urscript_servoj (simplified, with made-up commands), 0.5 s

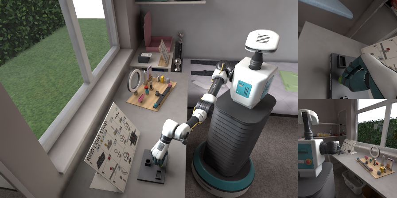R joints 67 -13 44 -8 -67 2, 744 -84 54, 2 0 -100, 99 14 2, 0, tips 16 38 125, 21 53 125, 4 53 124, -10 40 66, -21 39 59. Torso joints 262. Base. Camera 1162 351 1002, -49 -60 -63, -75 66 -4
servoj([1.1670, -0.2302, 0.7608, -0.1391, -1.1697, 0.0304])
rq_move(255)
set_thumb([0.016, 0.038, 0.125])
set_index([0.021, 0.053, 0.125])
set_middle([0.004, 0.053, 0.124])
set_ring([-0.010, 0.040, 0.066])
set_little([-0.021, 0.039, 0.059])
set_torso([0.262])
set_base([0.000, 0.000, 0.0000])

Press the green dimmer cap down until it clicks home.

servoj([1.1616, -0.2270, 0.7224, -0.1365, -1.1413, 0.0327])
rq_move(251)
set_thumb([0.015, 0.045, 0.123])
set_index([0.022, 0.063, 0.128])
set_middle([0.003, 0.060, 0.129])
set_torso([0.261])
set_base([0.000, 0.000, 0.0003])
